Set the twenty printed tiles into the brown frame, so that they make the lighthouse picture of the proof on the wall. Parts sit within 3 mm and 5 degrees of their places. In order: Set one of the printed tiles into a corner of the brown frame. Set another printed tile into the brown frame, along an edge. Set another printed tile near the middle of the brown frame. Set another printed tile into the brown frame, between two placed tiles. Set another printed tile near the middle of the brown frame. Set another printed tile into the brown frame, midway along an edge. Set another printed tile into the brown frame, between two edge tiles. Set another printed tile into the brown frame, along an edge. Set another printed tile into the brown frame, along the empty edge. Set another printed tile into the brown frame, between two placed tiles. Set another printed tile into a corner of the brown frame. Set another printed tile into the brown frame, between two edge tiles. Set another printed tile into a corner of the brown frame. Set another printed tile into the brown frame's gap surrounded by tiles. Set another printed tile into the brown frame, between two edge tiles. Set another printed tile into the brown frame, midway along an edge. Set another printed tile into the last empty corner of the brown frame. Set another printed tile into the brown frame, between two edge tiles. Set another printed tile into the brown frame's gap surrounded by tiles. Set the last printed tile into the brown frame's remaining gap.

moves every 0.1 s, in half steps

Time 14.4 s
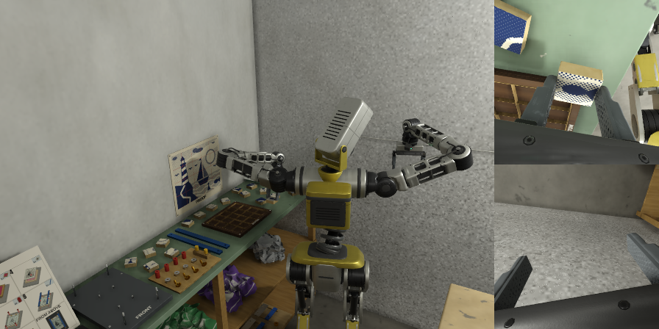C520 R679673672500600500403500525110e701634605 L519715701484595473585499447045e464651684

L462500470502396501500
L462500470502398501500
L462500470499398502500
L464500472497398500500e475566392
L465502473499402502500
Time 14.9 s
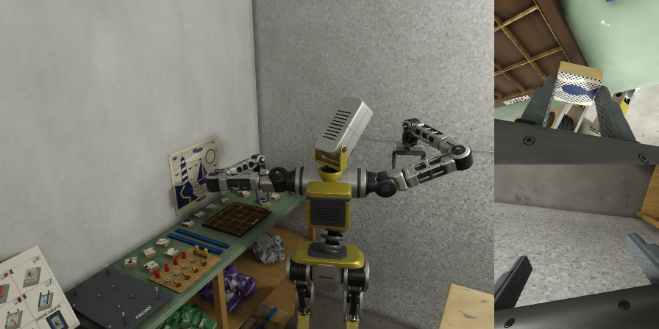C520 R679673672500600500403500525110e701634605 L509715693513595472591499541045e453670656

L467502474499414502500
L476502482500436500500e503526424
L486504489500460500500e502508448
L494504495499482502500
L498502499499494502500
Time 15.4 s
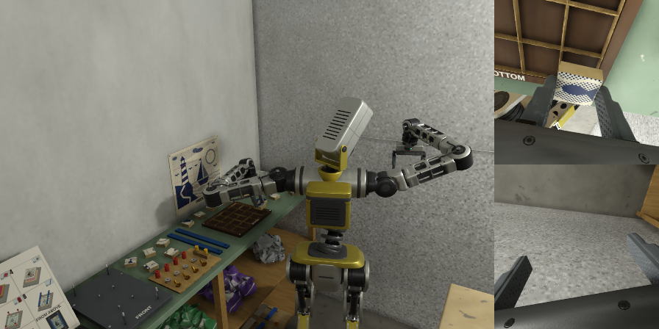C520 R679673672500600500403500525110e701634605 L504716689525595482559500581045e453677638

hold
hold
L503510500501498498500
L504522498501496498500
L502528497
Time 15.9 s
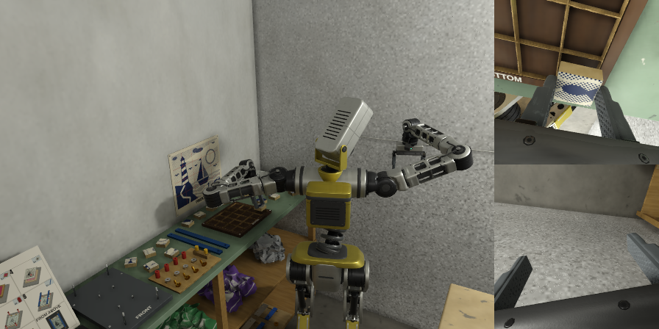C520 R679673672500600500403500525110e701634605 L504718688526595482557500582045e453677637

L501528498
L500522500
L500514500500498500511
hold
L500502500500500500500
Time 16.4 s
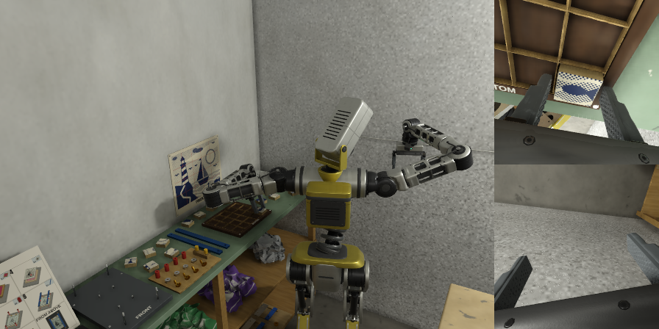C520 R679673672500600500403500525110e701634605 L504723688526595483556500583056e453676636

hold
L500498500
L500492500
L502486501
L505474504500506500500e499502514
L510466513502514501500e497496533
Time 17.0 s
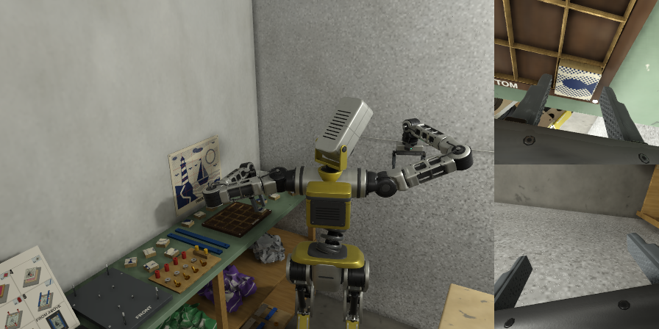C520 R679673672500600500403500525110e701634605 L505720689525595482558500582056e453676638

L527472531503534502500e495476575
L543486549502556504500
L558496568505578504500
L567500580509592505500
L573500585510598503500
